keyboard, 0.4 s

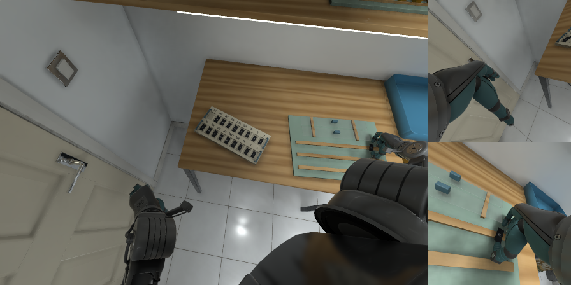R 718 740 302, 0 100 0, 35 0 94, 28, tips 16 17 107, 16 77 108, 7 43 74, -10 40 66. L -181 577 54, 0 100 0, 71 0 -71, 96, tips 15 12 123, 21 -106 124, 4 -106 125, -13 -107 122. Base. Head -45 66. Camera 756, 0 91 41, 100 0 0

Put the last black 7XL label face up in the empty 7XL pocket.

R> a1 f2 x5 thumb 1 6 -1 index 1 -5 0
